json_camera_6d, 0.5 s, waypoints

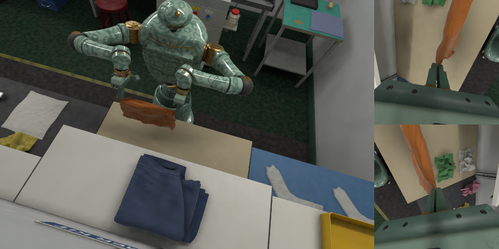R -332 -142 1036, -20 77 61, -19 58 -79, 2. L -47 -58 1028, -20 76 62, 20 -59 79, 4. Base. Camera 1198, 10 -45 -89
{"right": {"position": [-0.332, -0.142, 1.036], "rotation": [0.960, 0.277, -0.032, -0.193, 0.577, -0.794], "gripper": 0.002}, "left": {"position": [-0.047, -0.058, 1.028], "rotation": [-0.960, -0.279, 0.036, 0.200, -0.585, 0.786], "gripper": 0.004}, "base": [0.000, 0.000, 0.000]}

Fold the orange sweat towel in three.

{"right": {"position": [-0.333, -0.142, 1.035], "rotation": [0.960, 0.277, -0.031, -0.192, 0.576, -0.794], "gripper": 0.000}, "left": {"position": [-0.047, -0.058, 1.028], "rotation": [-0.960, -0.278, 0.036, 0.199, -0.585, 0.787], "gripper": 0.000}, "base": [0.004, 0.027, 0.000]}
